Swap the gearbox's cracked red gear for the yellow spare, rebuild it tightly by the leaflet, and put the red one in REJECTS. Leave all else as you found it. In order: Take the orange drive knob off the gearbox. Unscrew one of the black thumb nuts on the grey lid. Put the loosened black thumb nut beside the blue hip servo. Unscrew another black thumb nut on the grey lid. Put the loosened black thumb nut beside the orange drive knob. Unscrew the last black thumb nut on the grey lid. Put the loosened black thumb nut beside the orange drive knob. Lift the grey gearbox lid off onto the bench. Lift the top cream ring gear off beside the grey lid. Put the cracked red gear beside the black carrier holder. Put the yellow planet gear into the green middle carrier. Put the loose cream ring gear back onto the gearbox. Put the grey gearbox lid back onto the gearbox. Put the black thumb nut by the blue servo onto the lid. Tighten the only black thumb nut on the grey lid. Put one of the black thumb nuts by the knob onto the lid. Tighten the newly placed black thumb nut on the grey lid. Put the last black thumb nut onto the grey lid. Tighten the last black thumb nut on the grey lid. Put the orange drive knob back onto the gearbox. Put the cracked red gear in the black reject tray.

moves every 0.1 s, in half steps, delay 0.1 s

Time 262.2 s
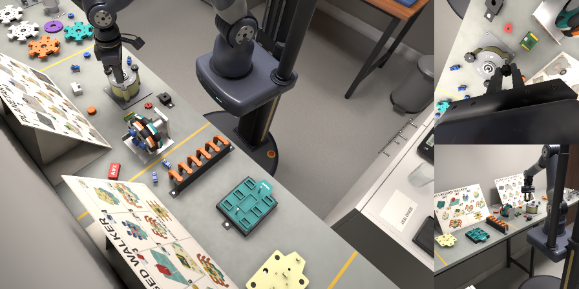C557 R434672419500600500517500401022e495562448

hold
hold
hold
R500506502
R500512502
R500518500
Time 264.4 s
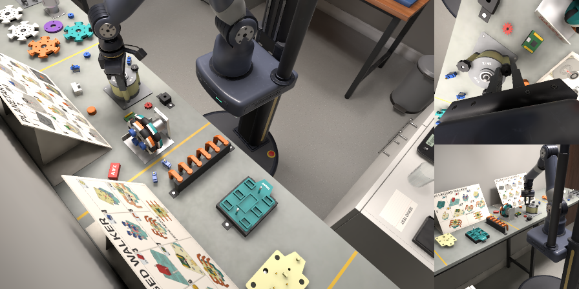C557 R434680419500600500503500400022e490564446

R502504502500610500500
R502504502500610500500
R502504500500610500500
R502504500500608500500
R502504500500608500500
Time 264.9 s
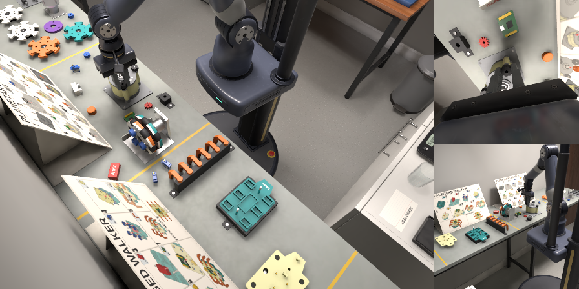C557 R434680419500600500417500445022e490564446

R502504502500610500500
R502504502500610500500
R502504500500608500500
R502504500500608500500
R502504500500610500500
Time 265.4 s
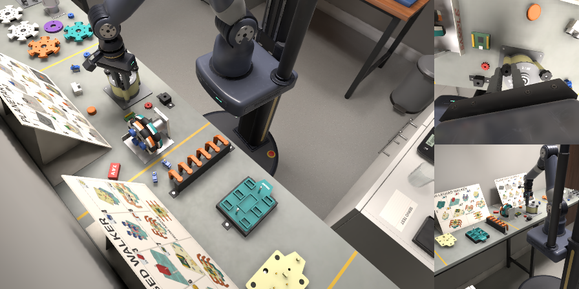C557 R434680419500600500409500542022e490564446

R500504500500608500500
R500504500500610500500
R500504500500608500500
R500504500500608500500
R502504500500610500500
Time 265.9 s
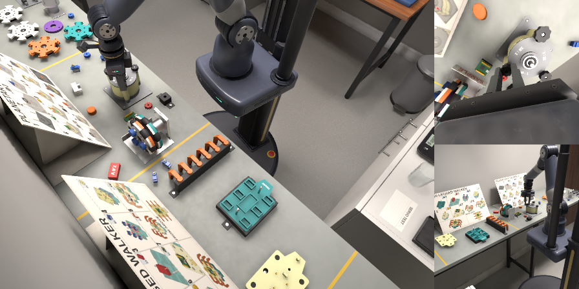C557 R434680419500600500489500599022e490564446

R502504502500610500500
R500504502500608500500
R500504502500610500500
R502504502500608502500
R502504500500610502500
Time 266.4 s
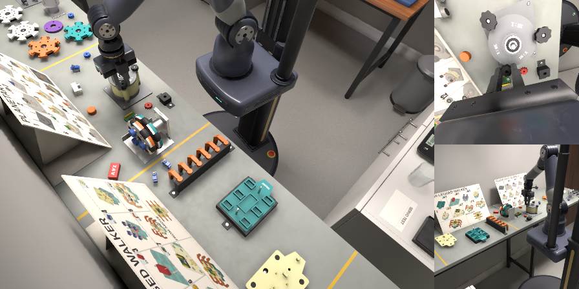C557 R434680419500600500580500561022e490564446

R502504500500608500500
R500504502500608500500
R500504502500608500500
R502504502500610500500
R502504502500602500500
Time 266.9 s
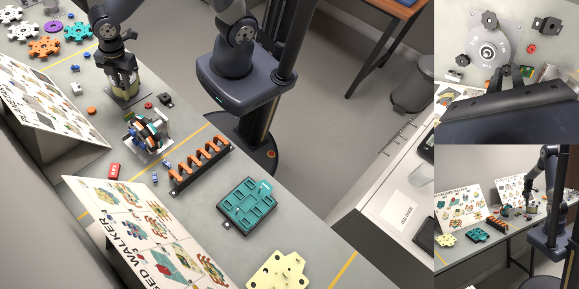C557 R434680419500600500593500463022e490564446

R502504502500564500500
R502504502500524500500
hold
hold
R502504502500500500510
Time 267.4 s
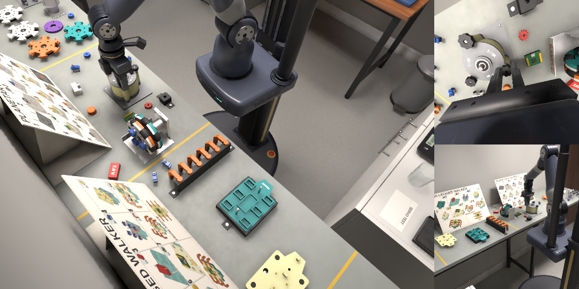C557 R434680419500600500565500424022e490564446

hold
hold
R500500500
R500500500500492500500
R500498500500456500500
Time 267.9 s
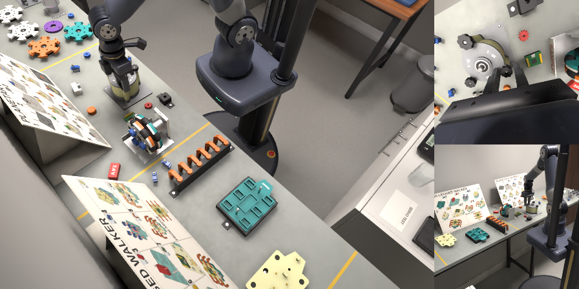C557 R435681419500600500565500424032e490564446

R500498502500418500500
R500498502500400500500
R500500502500398500500
R500500500500398500500
R500500502500398500500
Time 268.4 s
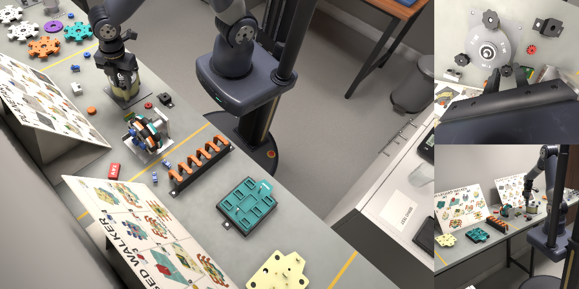C557 R434681419500600500599500485032e490564446

R500498502500398500500
R502498502500398500500
R502498500500398500500
R500500500500398500500
R500500502500398500500
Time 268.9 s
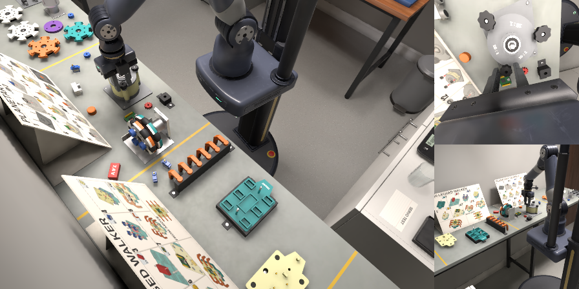C557 R435680419500600500567500574032e490564446

R500500502500398500500
R500498502500396500500
R500498500500396500500
R500498500500398500500
R500500502500400500500
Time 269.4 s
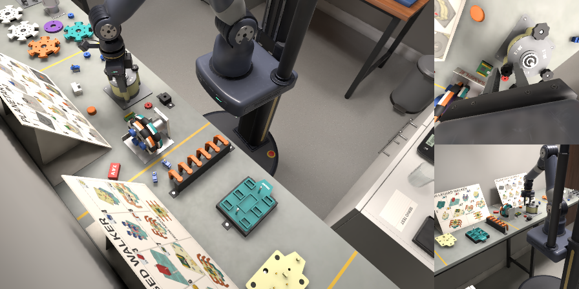C557 R435680419500600500485500599032e490564446

R500500502502398500500
R500498502502398500500
R500498500500396500500
R500500502500396500500
R502500502500396500500
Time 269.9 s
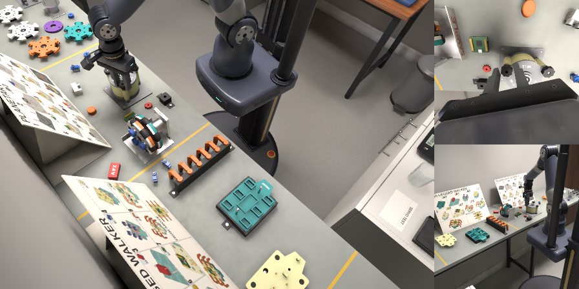C557 R434680419500600500406500535032e490564446

R502498500500398500500
R500498500500398500500
R500498502500396500500
R500500502500398500500
R500500502500398500500
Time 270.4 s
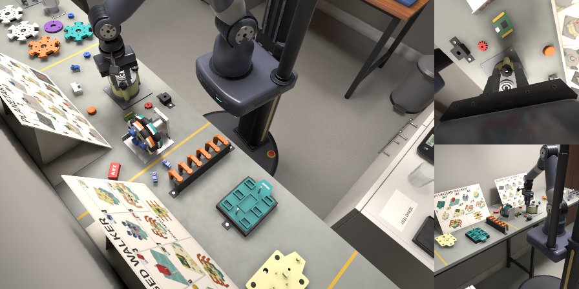C557 R435680419500600500420500440032e490564446

R500498500500396500500
R500498500500406500500
R500500502500442500500
hold
R502500502500498500500
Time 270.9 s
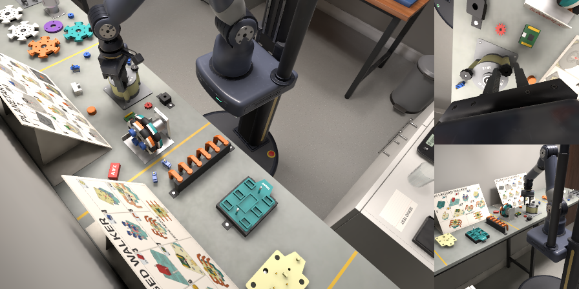C557 R434680419500600500491500400032e490564446

R502498500500500500468
R500498500
hold
hold
R500500500500508500500
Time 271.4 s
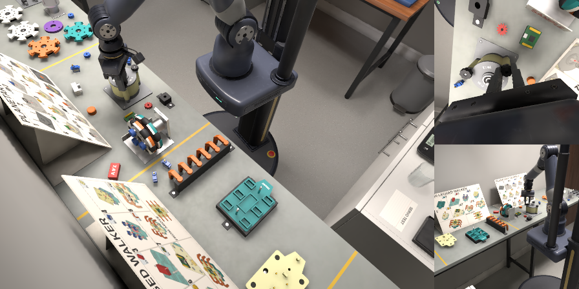C557 R435680419500600500492500400022e490564446

R500500500500544500500
R500500500500582500500
R500500502500600500500
R500500502500602500500
R500500502500602500500
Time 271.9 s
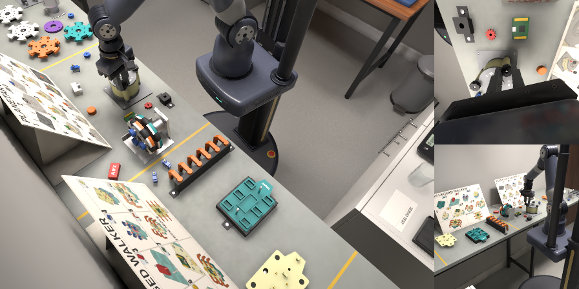C557 R435680419500600500443500418022e490564446

R500500502500602500500
R500500502500602500500
R500500502500602500500
R500500502500602500500
R500500502500604500500
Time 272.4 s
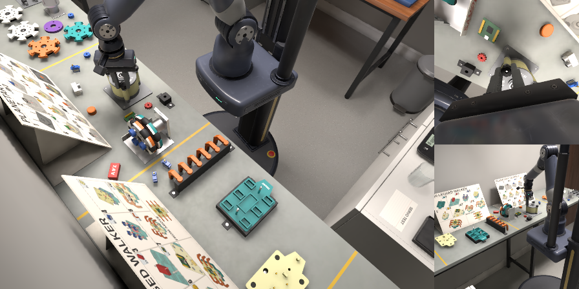C557 R434680419500600500400500501022e490564446

R502500502500604500500
R502500502500602500500
R502500502500602500500
R502500502500604500500
R502500502500604500500
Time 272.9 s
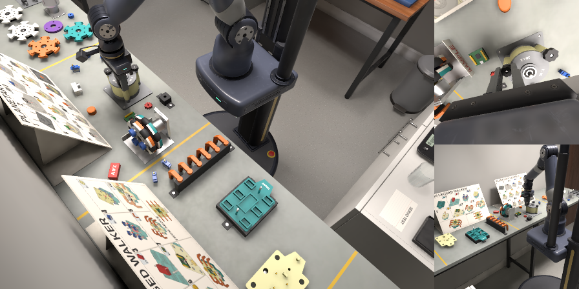C557 R434680419500600500445500584022e490564446

R502500502500602500500
R502500502500602500500
R502500502500604500500
R502500502500604500500
R502500500500604500500
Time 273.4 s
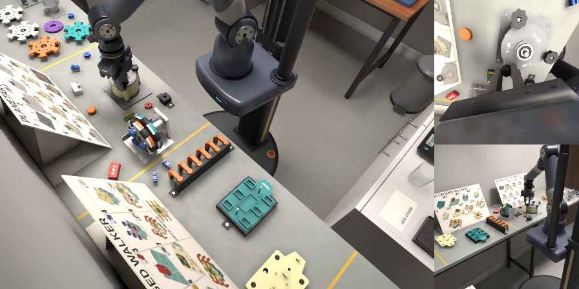C557 R434680419500600500539500592022e490564446

R502500500500604500500
R502500500500602500500
R502500500500602500500
R502500500500602500500
R502500500500602500500
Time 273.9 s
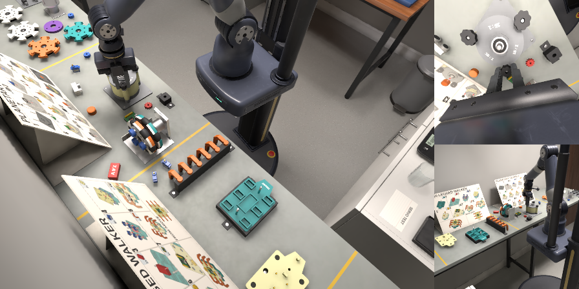C557 R434680420500600500598500518022e490564446

R502500500500602500500
R502500500500602500500
R500500500500594500500
R500500500500560500500
R500500500500522500500
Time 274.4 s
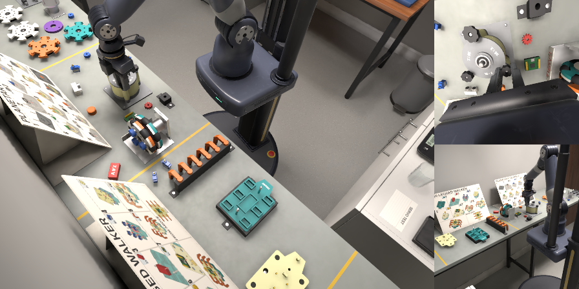C557 R435680420500600500572500430022e490564446

hold
hold
R500500500500500500510
hold
hold
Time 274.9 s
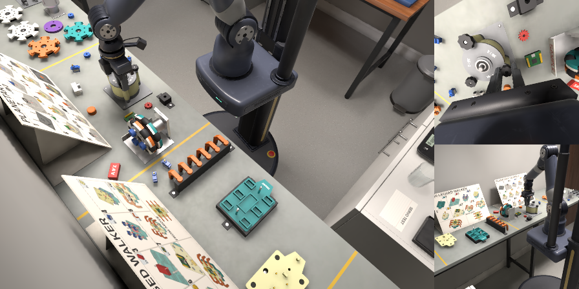C557 R435680419500600500564500423027e490564446

hold
R500498502500492500500
R500498502500456500500
R500500502500418500500
R502500500500402500500
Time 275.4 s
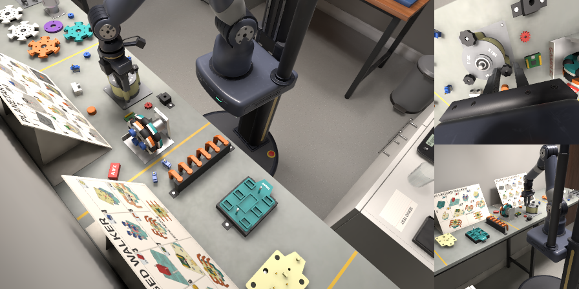C557 R434680419500600500570500428032e490564446

R502500500500396500500
R500498502500396500500
R500498502500398498500
R500500502500398498500
R500500502500396500500
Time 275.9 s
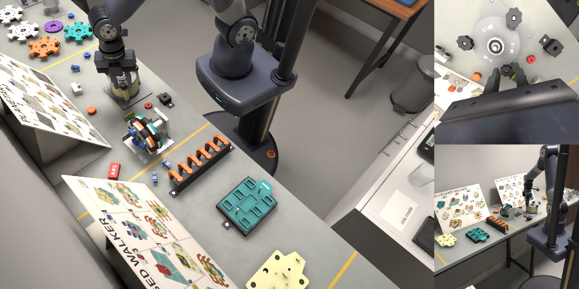C557 R435680419500600500597500523032e490564446

R500500502500398500500
R500498500500398500500
R500498500500396500500
R502500500500398500500
R502500502500398498500
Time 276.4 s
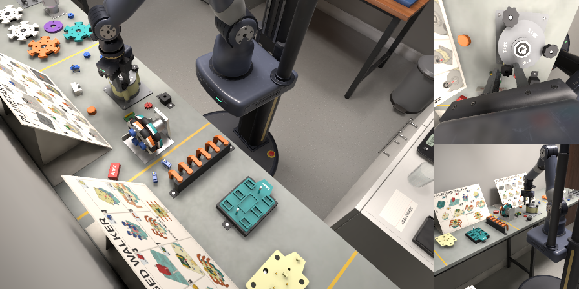C557 R434680419500600500534500594032e490564446

R500500502500400498500
R500498502500396500500
R500498502500396500500
R500500500500398500500
R500500500500398500500
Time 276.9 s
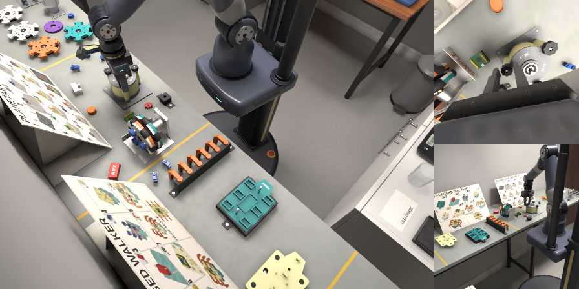C557 R435680419500600500440500580032e490564446

R500500502500396500500
R500498502500400500500
R500498502500396500500
R500500500500398500500
R502500500500398500500
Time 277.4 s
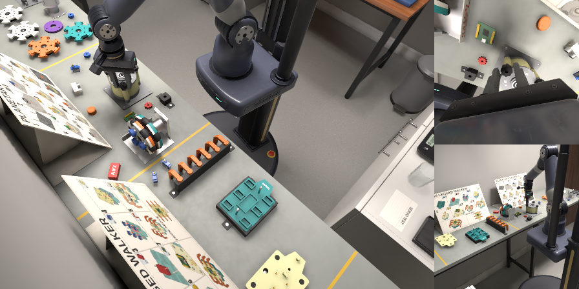C557 R434680419500600500400500496032e490564446

R502500502500396500500
R500498502500396500500
R500498502500398500500
R500500500500398500500
R500500500500404500500
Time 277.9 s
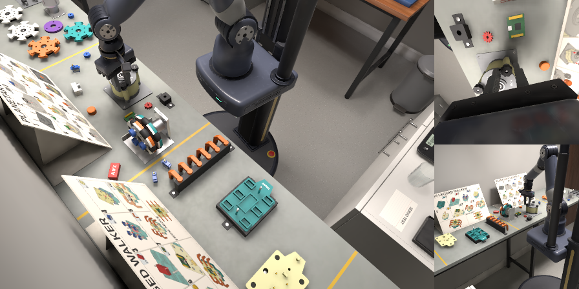C557 R435680419500600500448500414032e490564446

R500500502500440500500
hold
R500498502
R500498500500500500468
hold
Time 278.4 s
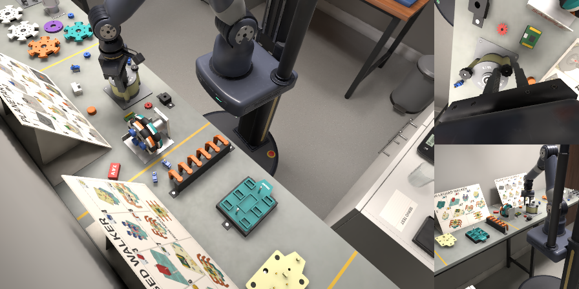C557 R435680419500600500492500400032e490564446

hold
hold
R500500502498508500500
R500500502500544500500
R500500502500582500500
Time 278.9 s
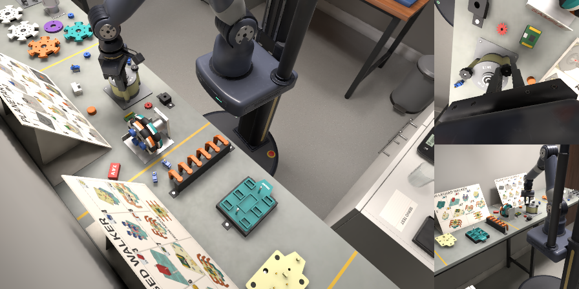C557 R434680419500600500490500401022e490564446

R502500500500600500500
R502500500500602500500
R502500500500604500500
R500500502500604500500
R500500502500602500500
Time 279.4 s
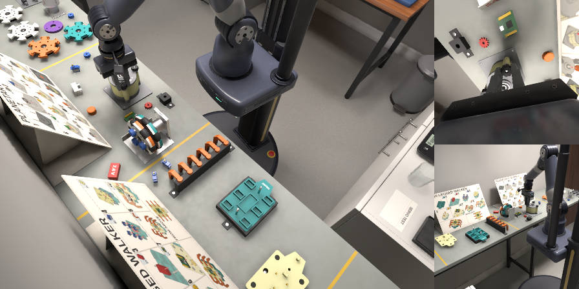C557 R434680419500600500416500446022e490564446

R500500502500604500500
R502500502500602500500
R502500502500604500500
R502500502500602500500
R502500502500602500500
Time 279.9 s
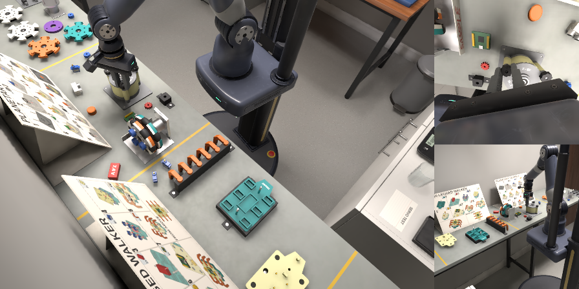C557 R434680419500600500408500540022e490564446

R502500502500604500500
R502500502500604500500
R502500502500600500500
R502500502500602500500
R502500502500604500500
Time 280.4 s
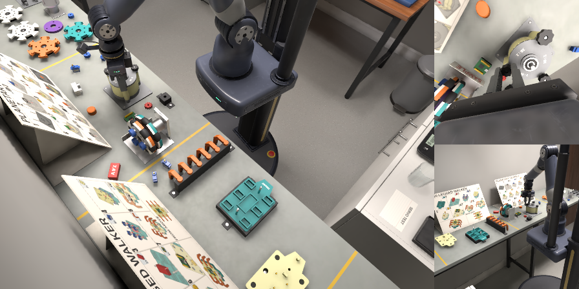C557 R434680419500600500481500598022e490564446

R502500502502604500500
R502500502502602500500
R502500502500602500500
R502500502500604500500
R502500502500602500500
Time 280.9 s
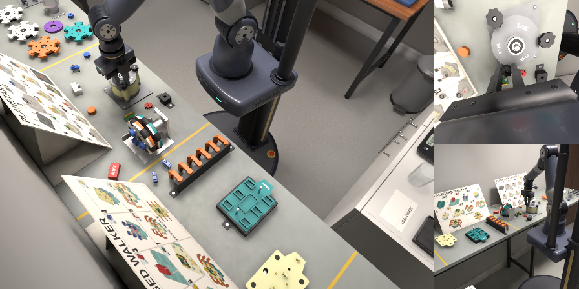C557 R434680419500600500572500569022e490564446

R502500500500602500500
R502500500500602500500
R502500500500602500500
R502500502500602500500
R502500502500602500500
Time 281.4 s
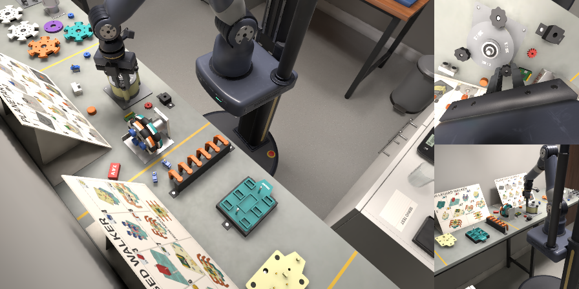C557 R434681419500600500598500479022e490564446

R502500502500596500500
R502500500500558500500
R502500500500520500500
hold
hold
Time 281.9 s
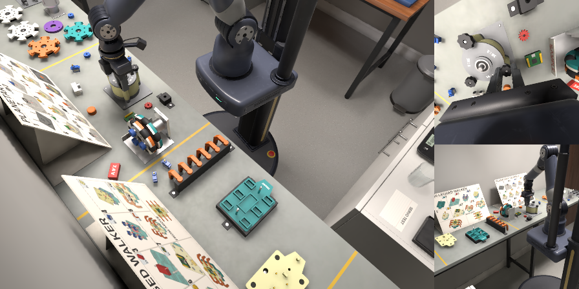C557 R434681419500600500564500423022e490564446

R500500502500498500510
hold
hold
hold
R500498500500492500500
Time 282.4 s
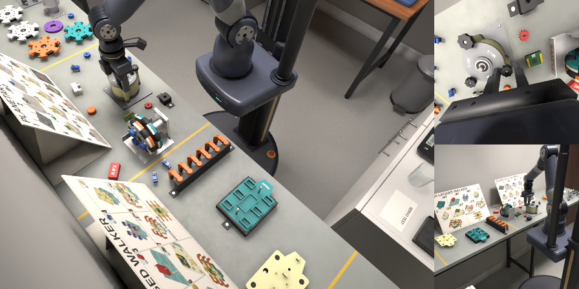C557 R435681420500600500565500424032e490564446

R500498500500456500500
R502500500500418500500
R502500502500402500500
R500498502500398500500
R500498502500398500500
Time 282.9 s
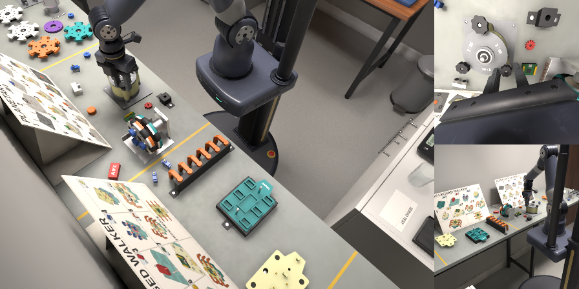C557 R435681419500600500590500457032e490564446

R500500500500396500500
R500500500500398498500
R500498502500398498500
R500498502500398500500
R500500502500398500500
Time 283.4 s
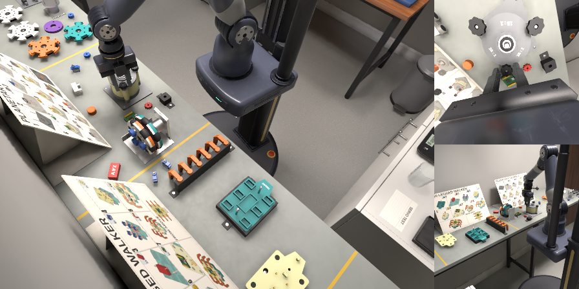C557 R435681419500600500581500559032e490564446

R500500500500398500500
R500500500500396500500
R502498502500396500500
R502500502500400500500
R500500502500398500500
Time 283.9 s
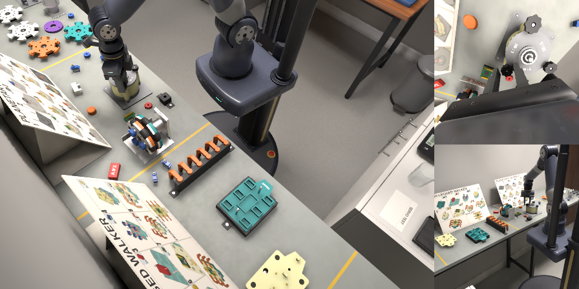C557 R435681419500600500495500600032e490564446

R500500500500398500500
R500498500500396500500
R500498502500398500500
R500498502500398500500
R500500502500398500500
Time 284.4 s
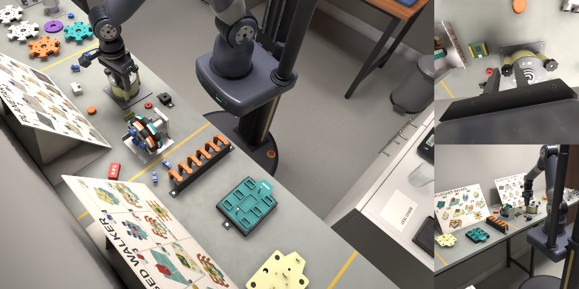C557 R435681419500600500414500551032e490564446

R500500500500398500500
R500500500500396500500
R500498502500396500500
R500498502500404500500
R500500502500442500500
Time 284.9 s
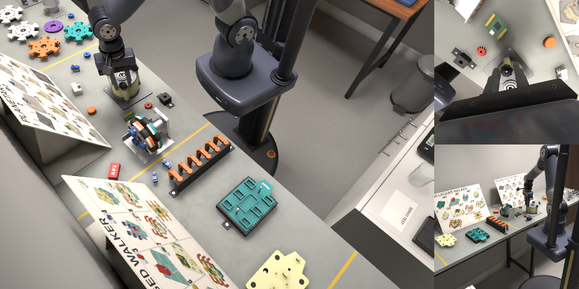C557 R434681419500600500410500457032e490564446

R502500500500480500500
hold
R500500502500500500468
R500500502
hold
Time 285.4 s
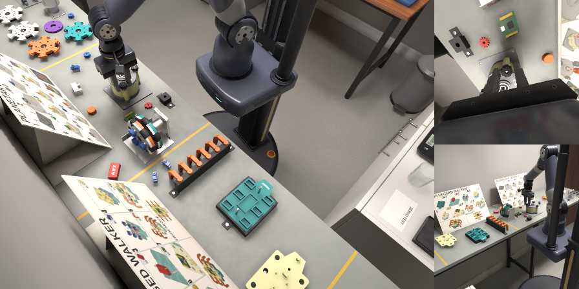C557 R435681419500600500424500435032e490564446

hold
R500498502500508500500
R500498502500544500500
R500498502500584500500
R500498502500600500500
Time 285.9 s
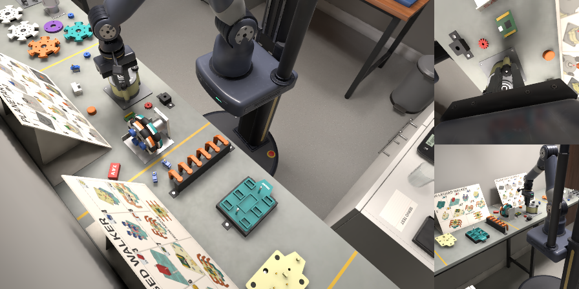C557 R434681419500600500416500447022e490564446

R500498502500600500500
R502498502500602500500
R502498502500604500500
R502498502500602500500
R502498502500602500500
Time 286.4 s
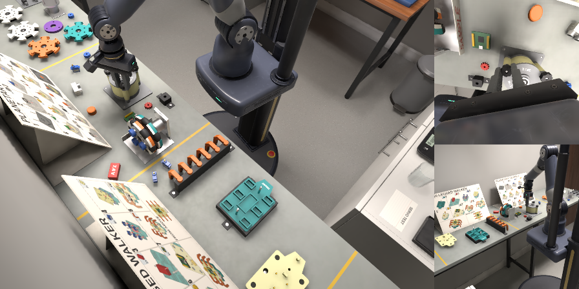C557 R434681419500600500405500530022e490564446

R502498502500602500500
R502498502500602500500
R502498502500602500500
R502498502500604500500
R502498502500602500500
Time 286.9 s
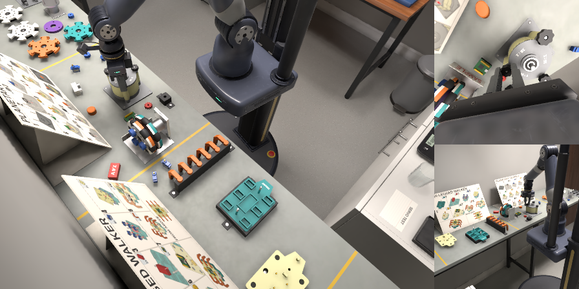C557 R434681419500600500482500598022e490564446

R502498502500602500500
R502498502500602500500
R502498500500602500500
R502498500500604500500
R502498500500602500500
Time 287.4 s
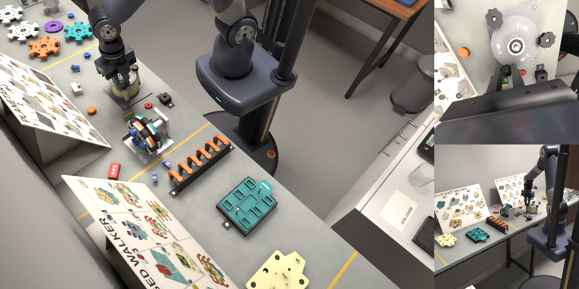C557 R434681419500600500565500576022e490564446

R502498500500604500500
R502498500500602500500
R502498500500602500500
R502498500500602500500
R502498500500602500500
